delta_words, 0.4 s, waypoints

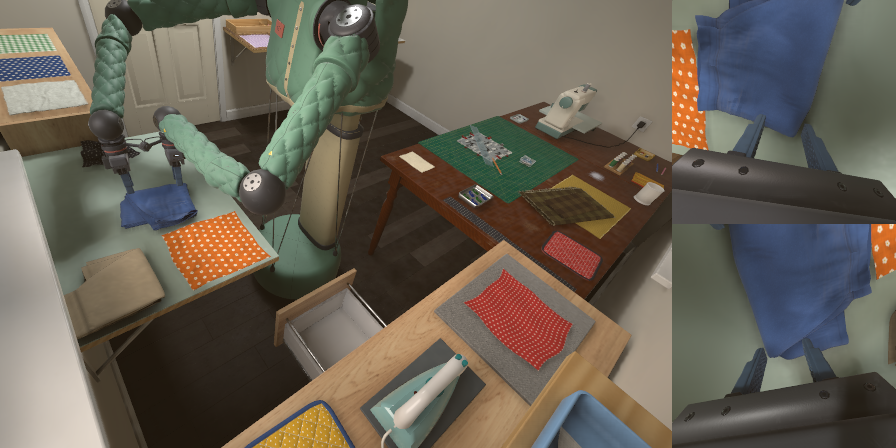R -573 803 903, 16 97 -19, 46 -24 -85, 50. L -440 803 975, 7 97 -23, -47 24 85, 51. Base. Camera 1663, 11 69 72, 99 -16 0

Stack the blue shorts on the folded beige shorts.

R right 8 down 33 away 4 tipaway 0 L left 5 down 33 near 2 B500500500
